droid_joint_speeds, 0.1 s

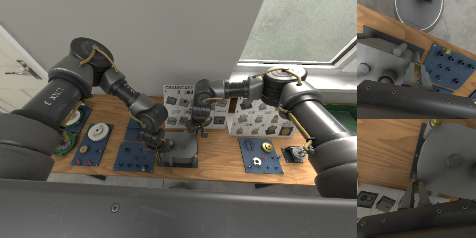R joints 80 9 -107 94 -72 -11 147, 462 -73 116, 0 0 -100, -47 88 0, 12. L joints 89 5 -129 124 -56 -21 -149, 332 109 117, -1 0 -100, -15 99 0, 12. Torso joints 873. Base. Head 3 56. Camera 121 4 749, 56 3 -83, 5 -100 0

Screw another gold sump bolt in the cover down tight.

[0.00, 0.00, 0.00, 0.00, 0.00, 0.00, 0.01, 0.80, 0.00, 0.00, 0.00, 0.00, 0.00, 0.00, -0.02, 0.80, 0.000, 0.000, 0.000, 0.00, 0.00, 0.00]
